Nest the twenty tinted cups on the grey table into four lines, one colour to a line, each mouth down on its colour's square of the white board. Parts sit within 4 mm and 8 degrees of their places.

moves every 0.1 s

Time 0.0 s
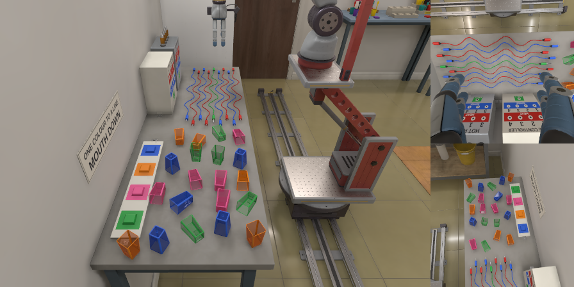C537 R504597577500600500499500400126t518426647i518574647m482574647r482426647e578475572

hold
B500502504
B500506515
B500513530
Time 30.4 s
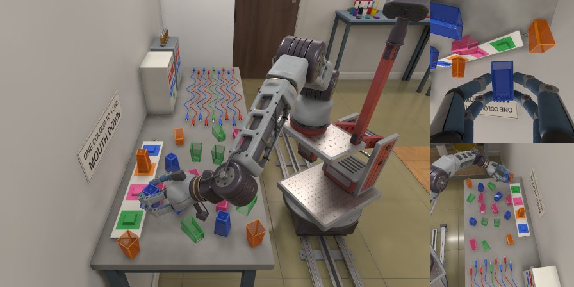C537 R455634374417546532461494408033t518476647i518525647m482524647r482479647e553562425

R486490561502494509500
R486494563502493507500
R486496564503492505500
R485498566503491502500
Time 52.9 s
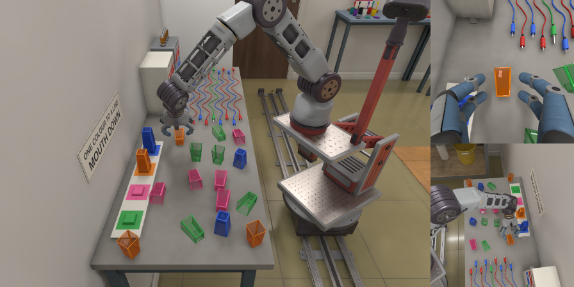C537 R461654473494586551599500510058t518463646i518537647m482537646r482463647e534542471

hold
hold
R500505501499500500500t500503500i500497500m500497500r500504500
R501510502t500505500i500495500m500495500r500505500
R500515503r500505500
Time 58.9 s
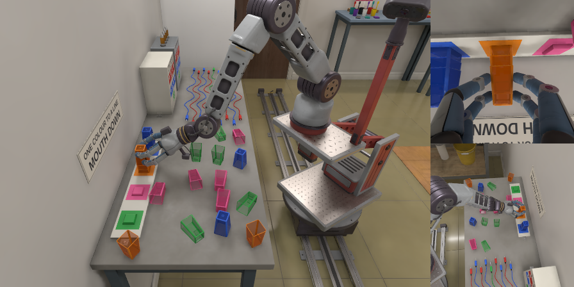C537 R437651431411546499500500400037t518474647i518526647m482524647r482476647e538543460

hold
Rt500499500i500501500m500501500r500499500
Rt500499500i500501500m500501500r500499500
Rt500496500i500504500m500504500r500496500
Rt500493500i500507500m500508500r500491500
Rt500490500i500510500m500511500r500488500
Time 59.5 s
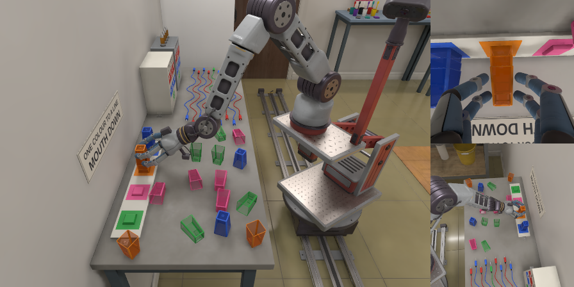C537 R437651431411546499500500400047t518468647i518531647m482530647r482470647e538544460

R501497500t500493500m500509500
R503493500
R510489497500502500500
R517486492500504501500
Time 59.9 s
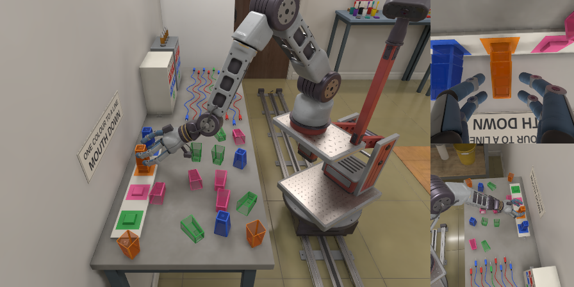C537 R439647430411546501499500400059t518463647i518537647m482537647r482463647e540542460

R527487482500506500500
R534491471499509499500
R540494462498511498500
R543497458498511497500
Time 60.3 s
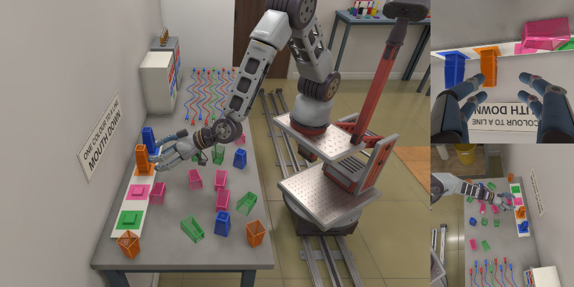C537 R454644418413547512486498401059t518463647i518537647m482537647r482463647e549539453

R545498457498510494500
R545499457498510492500
R544499457498509490500
R544500456497508488500
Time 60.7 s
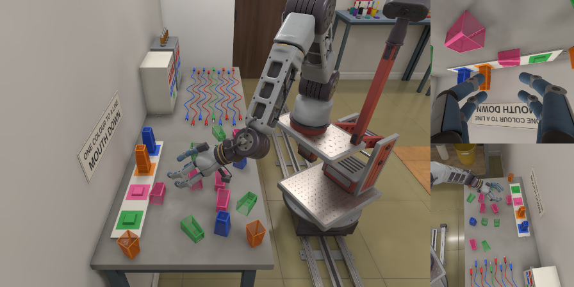C537 R473643400421558521472498404059t518463647i518537647m482537647r482463647e560540442

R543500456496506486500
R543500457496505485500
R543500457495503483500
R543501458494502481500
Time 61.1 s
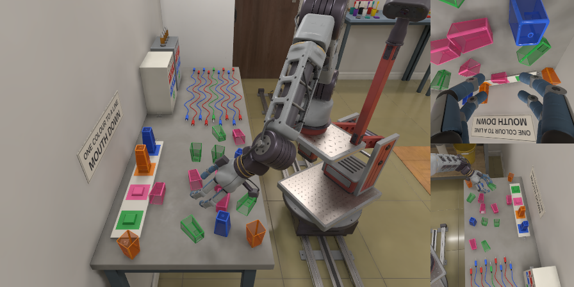C537 R492644381438575522466499406059t518463647i518537647m482537647r482463647e567541436

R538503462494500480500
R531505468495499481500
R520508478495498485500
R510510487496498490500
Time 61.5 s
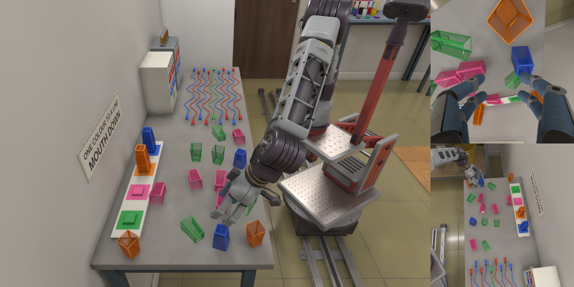C537 R504646369456588516467500406059t518463647i518537647m482537647r482463647e568543433

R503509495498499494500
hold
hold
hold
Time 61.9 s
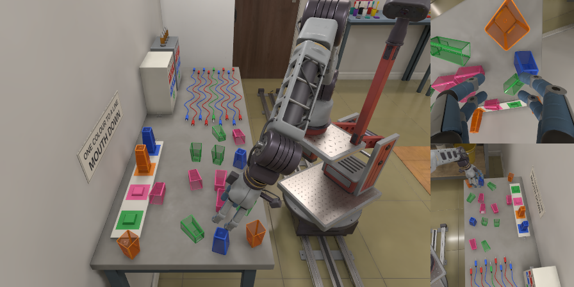C537 R505648368460591514468500405059t518463647i518537647m482537647r482463647e567544432

R499496495
R499493488
R498495476
R497499468
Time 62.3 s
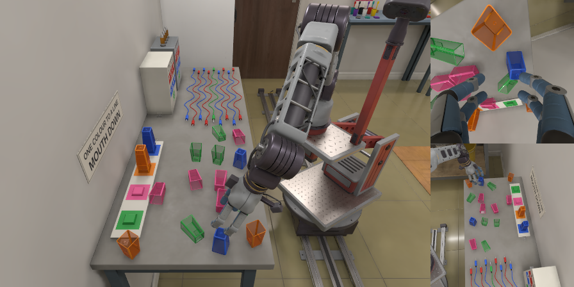C537 R504646363460591514467500405059t518463647i518537647m482537647r482463647e567547430

R497504472
R498506483
R498505492
hold
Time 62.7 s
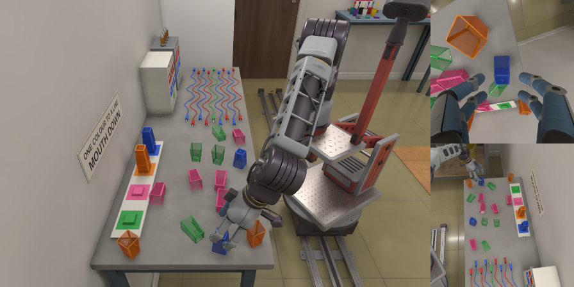C537 R503648354460591514467500405059t518463647i518537647m482537647r482463647e566554424

R500500500
hold
R500501500t500502500i500498500m500498500r500502500
R499505501500500501500t500505500i500495500m500495500r500505500
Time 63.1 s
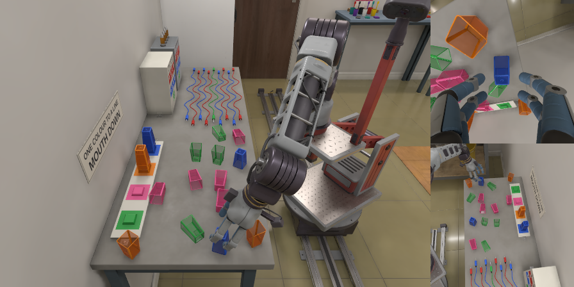C537 R503648354460591514467500405058t518463647i518537647m482537647r482463647e566554424

R499509501t500505500
R498513501t500505500i500495500m500495500r500505500
R497515501500499500500t500505500i500495500m500495500r500506500
R497515501t500505500i500495500m500495500r500506500
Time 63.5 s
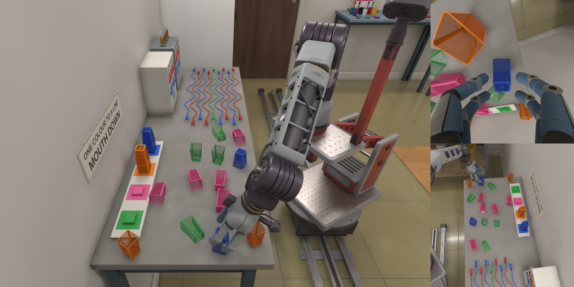C537 R502654355459590514468500405045t518470647i518531647m482530647r482470647e565556423

R498513501t500505500i500495500m500495500r500506500
R498511501t500505500i500494500m500494500r500506500
R499507501t500505500i500495500m500494500r500506500
Rt500505500i500495500m500494500r500506500
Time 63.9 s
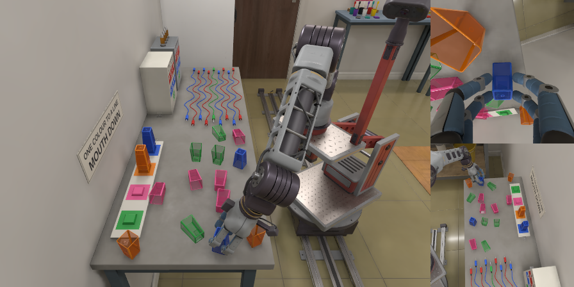C537 R502658355459590514468500405034t518475647i518525647m482525647r482476647e564558422

Rt500501500i500499500m500494500r500506500
Rt500503499i500495499m500495499r500505499
Rt500505498i500492497m500492497r500508497
hold
Rr500507497
Rm500493498
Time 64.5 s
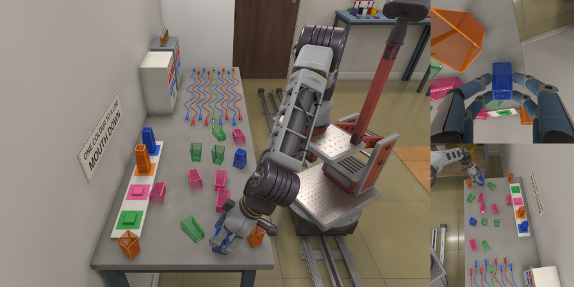C537 R502658355459590514468500405032t518477647i518524646m482523647r482478647e564558422

Ri500493499
R499499500
R499493501
R497484504
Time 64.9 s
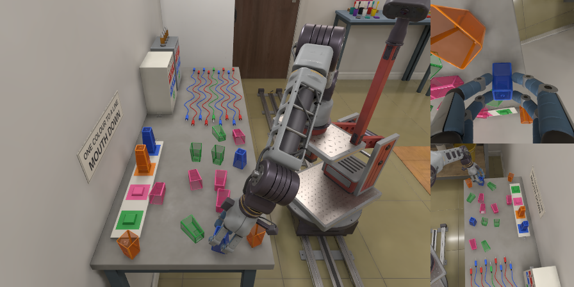C537 R501656355459590514468500405032t518477647i518524647m482523647r482478647e564557422

R493475511500498499500
R487471520500497497500
R479469533500497497500
R472470543500496497500
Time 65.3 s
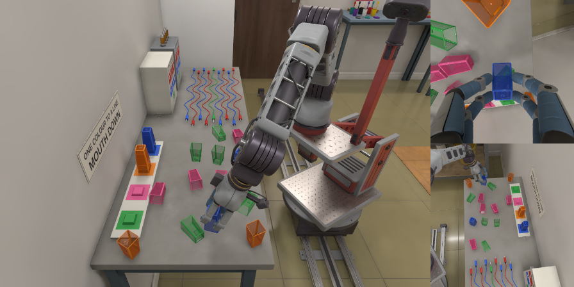C537 R495644366462592512472501404032t518477647i518524647m482523647r482478647e563548431

R468473549500495497500
R467477550499496497500
R467481551500496498500
R467482552500496498500
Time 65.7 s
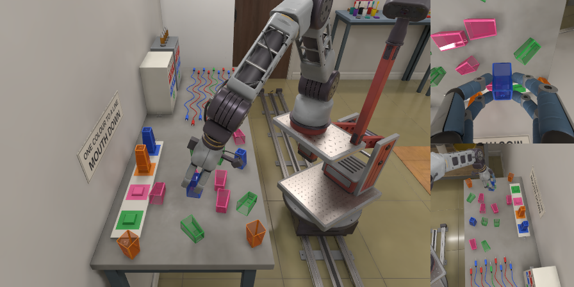C537 R481635387465593509479501402032t518477647i518524647m482523647r482478647e559537446

R466485552499495499500
R465487553499496500500
R466488553500496500500
R466489553500496500500
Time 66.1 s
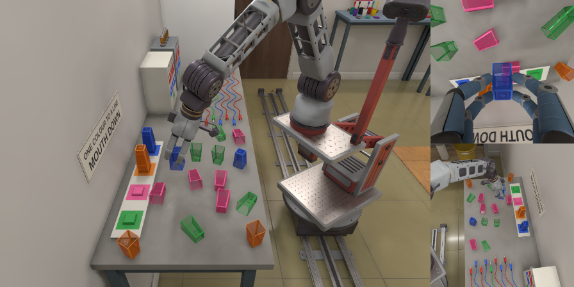C537 R467629410465594505485500401032t518477647i518524647m482523647r482478647e555531460

R466490553499496501500
R465492553500496502500
R465493554500496502500
R466495554500496502500
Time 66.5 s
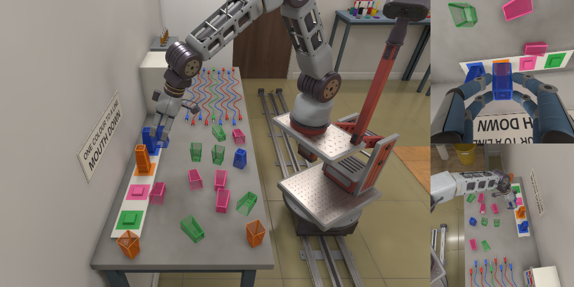C537 R454626430464593502491499400032t518477647i518524647m482523647r482478647e552529472

R466496554500495503500
R467497552501496504500
R470499547501497504500
R475502539502497503500
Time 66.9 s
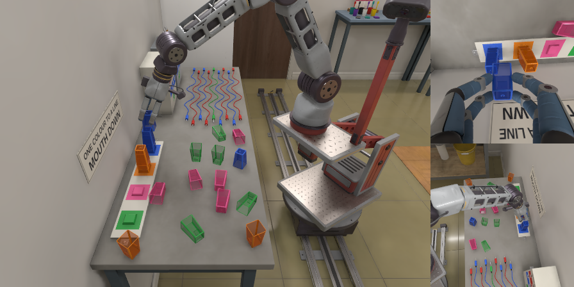C537 R439625454459591500498499400032t518477647i518524647m482523647r482478647e547529481

R483506527502497503500
R490509515
R496506506
R499503502
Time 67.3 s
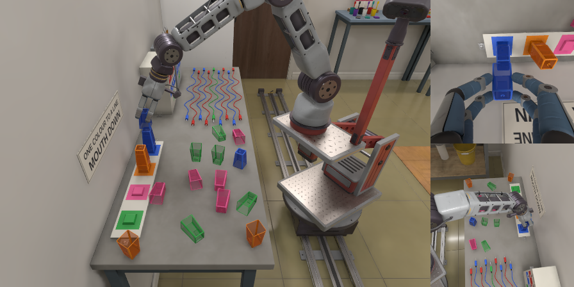C537 R435628460457590501500501400032t518477647i518524647m482523647r482478647e544530484

hold
hold
R500505498500499499500
R501511497499499498500
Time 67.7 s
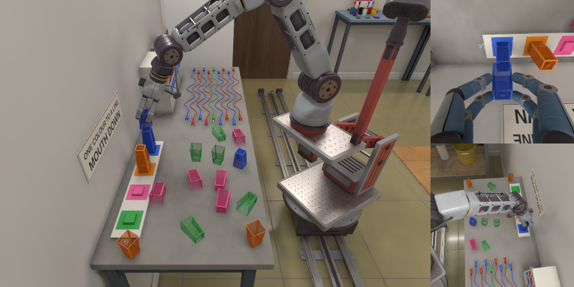C537 R435629459458591500500500400032t518477647i518524647m482523647r482478647e544530484

R500519497
R500524499
R500526500
R500522500
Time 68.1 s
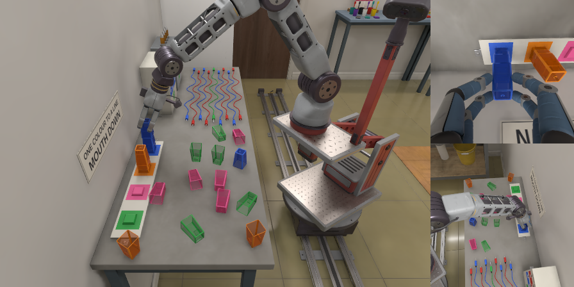C537 R435639459459591500501500400032t518477647i518524647m482523647r482478647e540533483

R500516500
R500509500
hold
R500501500
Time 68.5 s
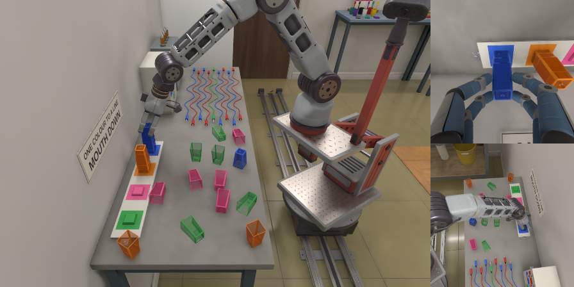C537 R435642459459591500501500400032t518477647i518524647m482523647r482478647e538535482

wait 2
R500501500t500502499i500496499m500497499r500503499
Rt500499500i500499500m500499500r500501500
R500501500i500501500m500501500r500499500
hold
Rt500499500i500501500m500501500r500499500
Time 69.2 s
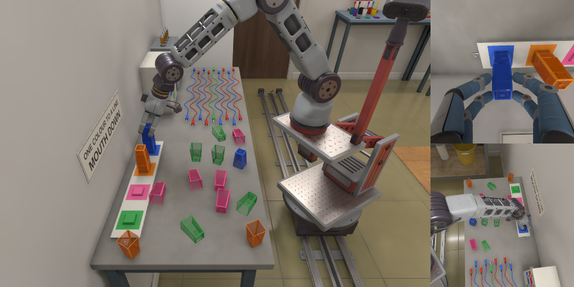C537 R435643459459591500501500400035t518475647i518526647m482525647r482476647e538535482

Ri500502500m500501500r500499500
Rt500495500i500505500m500505500r500495500
Rt500492500i500508500m500508500r500491500
Rt500490500i500510500m500511500r500489500
R501497500m500509500r500491500
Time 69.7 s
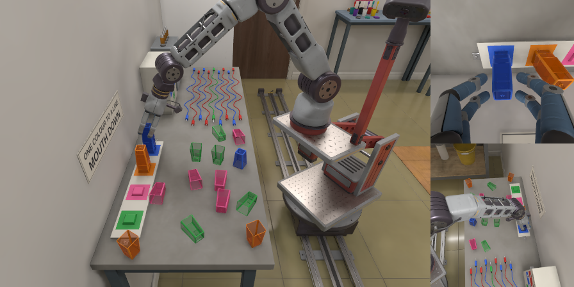C537 R435643459459591500501500400053t518466647i518534647m482533647r482467647e538535482

R502493500t500496500
R504484499499500500500t500498500
R506475498497502499500
R508471488490507497500
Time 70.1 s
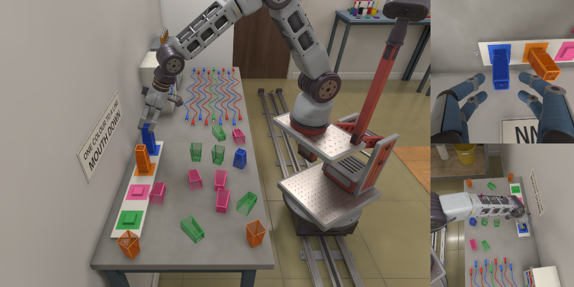C537 R437635458459591497498496400058t518463647i518537647m482537647r482463647e542532483

R507477473481514493500
R505483459474519490500
R504489451471521489500
R505494446471522488500
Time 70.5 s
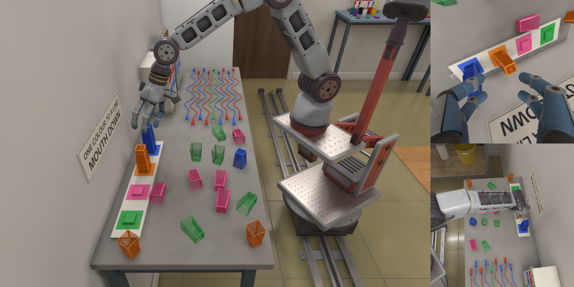C537 R440628440468591473469463412058t518463647i518537647m482537647r482463647e543531483

R504497444471523487500
R504499443472523486500
R505502442472523486500
R505505442473523486500
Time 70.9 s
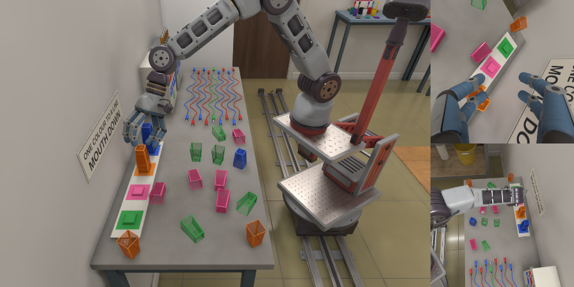C537 R442627415471581449435444448058t518463647i518537647m482537647r482463647e540535478

R504506442474523485500
R504508442475523484500
R505510442475523483500
R505512443476523483500
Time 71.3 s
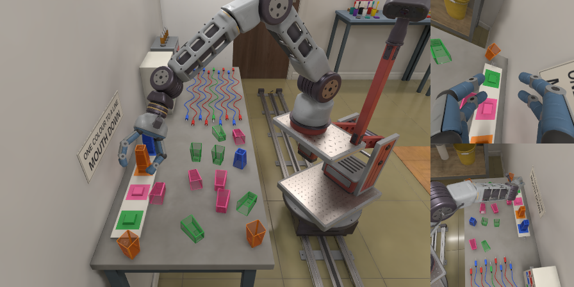C537 R443630390468566432413452494058t518463647i518537647m482537647r482463647e537540470

R504515445477524483500
R504517446477524483500
R504521447478523482500
R503524454480521483500
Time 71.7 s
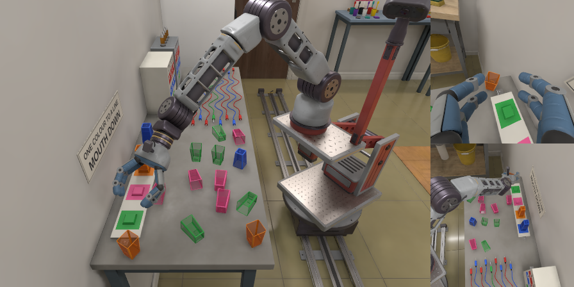C537 R445637367459553425409480536058t518463647i518537647m482537647r482463647e535547458

R502526463483518485500
R501525475488514489500
R500522485493509493500
R499514492496504497500
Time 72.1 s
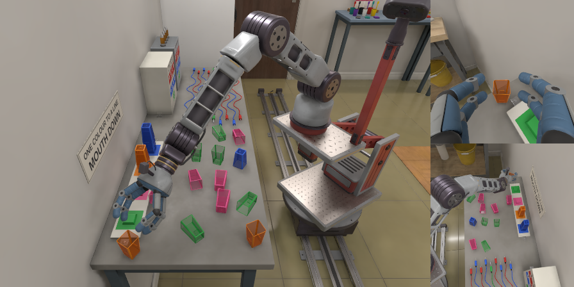C537 R445646357453548426415499553058t518463647i518537647m482537647r482463647e533556449

hold
hold
hold
R500501500i500499500m500499500r500501500
R500506499t500504500i500496500m500496500r500504500
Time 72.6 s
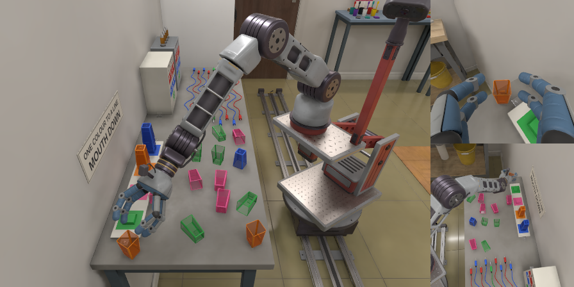C537 R445647357453547425415500553058t518463647i518537647m482537647r482463647e532557448

R500512498t500505500i500495500m500495500r500505500
R498518496t500505500i500495500m500495500r500505500
R497521494t500505500i500494500m500495500r500505500
R496522493t500505500i500494500m500495500r500505500
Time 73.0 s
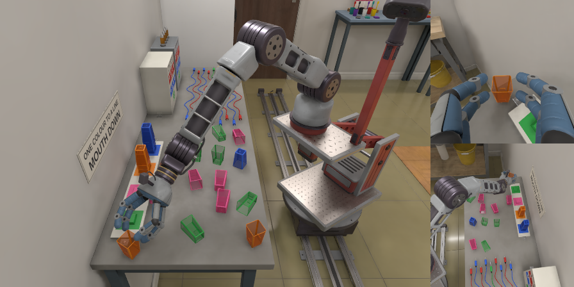C537 R444654355453547425415500553047t518468647i518531647m482532647r482469647e530562446

R496518494t500505500i500494500m500494500r500506500
R497513495t500505500i500494500m500494500r500506500
R498508497t500505500i500494500m500494500r500506500
R499504499t500500499i500499500m500494500r500506500
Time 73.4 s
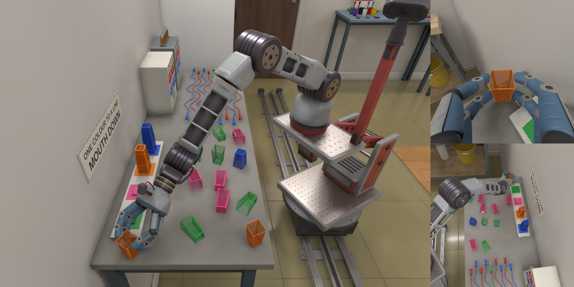C537 R442660353453547425415500553038t518473647i518527647m482526647r482475647e528567443

Rt500502499i500497499m500498499r500502499
Rt500506498i500491497m500494498r500506498
Rt500507499m500493498r500507498
hold
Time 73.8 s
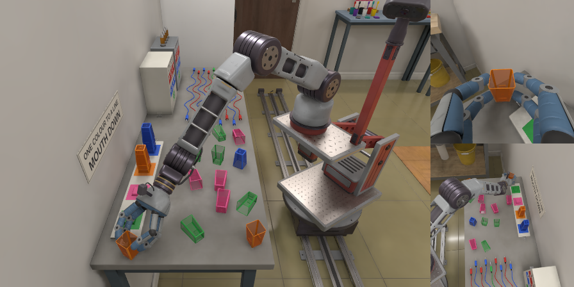C537 R442660353453547425415500553036t518474646i518526647m482524647r482476647e528568443

Rr500507498
hold
hold
R501494500501497500500
R501488501502494501500
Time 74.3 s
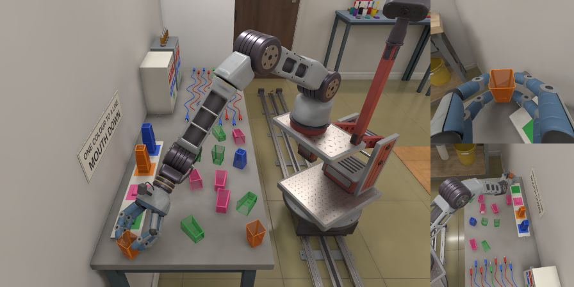C537 R443659353455547424414499551036t518474647i518526647m482524647r482476647e528567444

R503485505504490503500
R505487508506485505500
R508488512509480505500
R511491515512476505500
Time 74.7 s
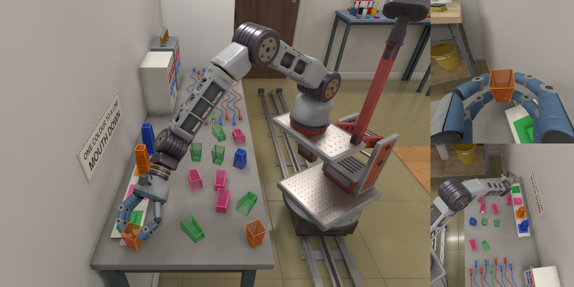C537 R446653357470553421405489529036t518474647i518526647m482524647r482476647e527563448

R513492518514473506500
R516495520517471507500
R518496522520470507500
R519497523523469508500
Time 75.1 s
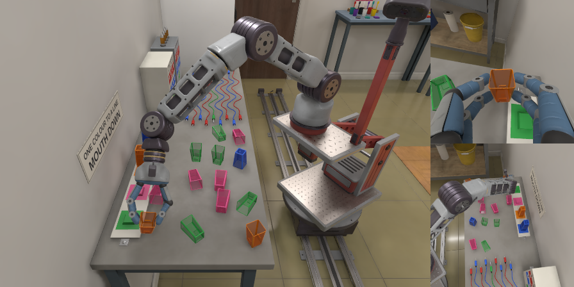C537 R454652366496571430404478483036t518474647i518526647m482524647r482476647e526561453

R520499524526470509500
R521499524528471511500
R523501524529473513500
R523503523530474515500
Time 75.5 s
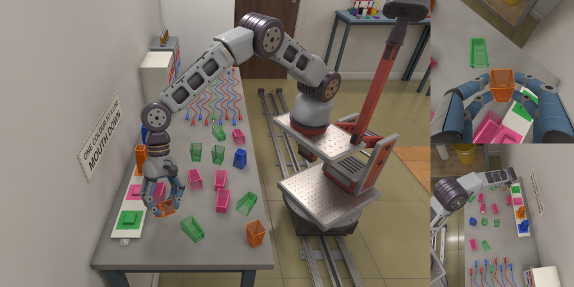C537 R462653377504593464424479439036t518474647i518526647m482524647r482476647e530557451

R524505522530476517500
R523508521529478520500
R523511520527480522500
R521515518525482524500
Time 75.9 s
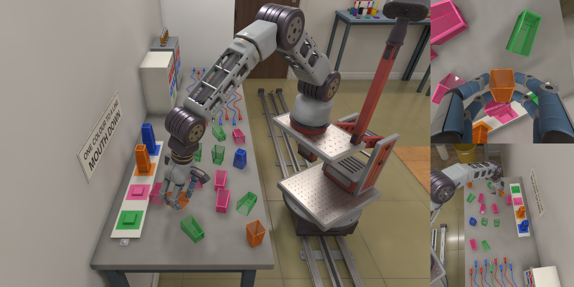C537 R471656388481598501451492413036t518474647i518526647m482524647r482476647e542550445

R517518513520485521500
R512520507514489516500
R507518503508493510500
R504512501
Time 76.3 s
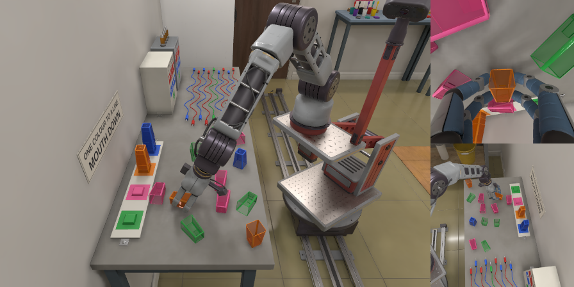C537 R474663391461591514464499407036t518474647i518526647m482524647r482476647e549549440

R501506500501499501500
hold
hold
R500502500t500504499i500494499m500495499r500505499
Rt500501500i500498500m500499500r500501500
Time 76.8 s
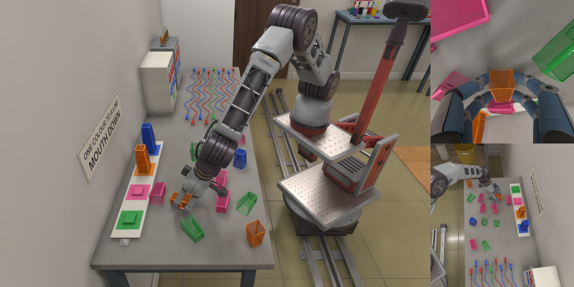C537 R474664391460591514465499406036t518474647i518526647m482524647r482476647e549550439

R500502500t500499500i500501500m500501500r500499500
hold
Rt500499500i500501500m500501500r500499500
Rt500499500i500501500m500501500r500499500
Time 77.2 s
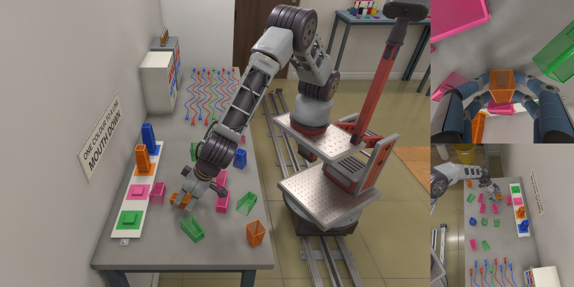C537 R474664391460591514465499406040t518472647i518528647m482526647r482475647e549550439

Rt500496500i500504500m500503500r500497500
Rt500494500i500506500m500508500r500492500
Rt500491500i500509500m500511500r500489500
R501496500t500494500
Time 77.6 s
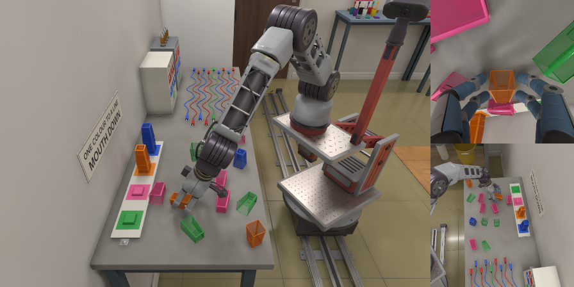C537 R474664391460591514465499406054t518464647i518534647m482534647r482466647e549550439

R502492500
R501486500499500495500
R498484501496500489500
R493483502493500481500
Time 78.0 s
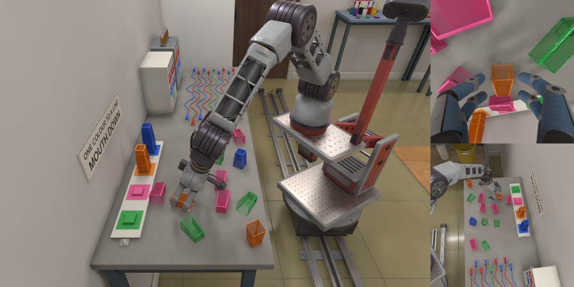C537 R475659391470595511465500406058t518463647i518537647m482537647r482463647e548548442

R489485503491500474500
R486489504488500468500
R485492504487500465500
R486495504487499467500
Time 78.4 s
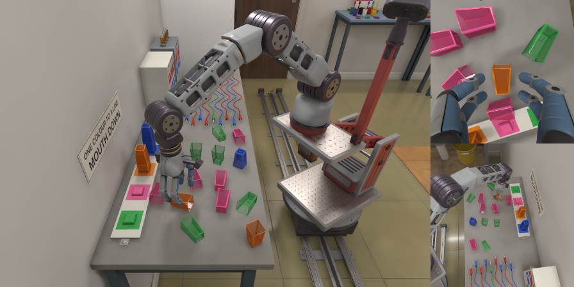C537 R470654392515599495465500406058t518463647i518537647m482537647r482463647e534555448

R488499503489499472500
R492502503492499480500
R496504502495500486500
R499502501
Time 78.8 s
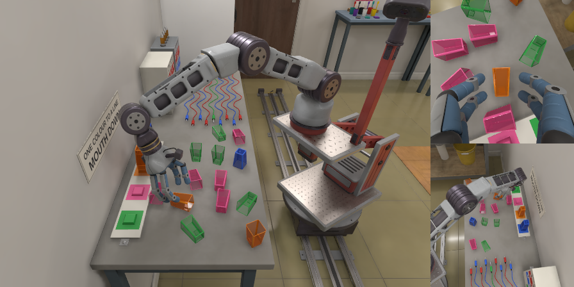C537 R468654393540590485465499406058t518463647i518537647m482537647r482463647e521570450

hold
R500500500500500499500
hold
hold
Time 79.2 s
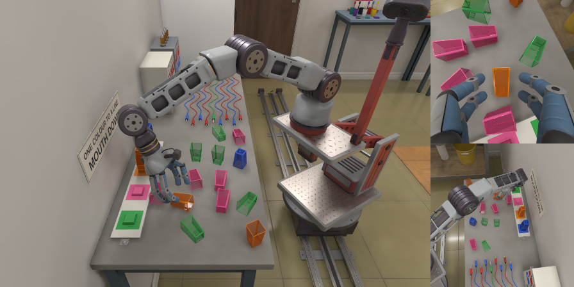C537 R468655393541590485465500406058t518463647i518537647m482537647r482463647e520572450

R500505501t500502500i500498500m500498500r500502500
R500510501501500500500t500505500i500495500m500495500r500505500
R501515501t500505500
R502516500t500505500i500495500m500495500r500505500
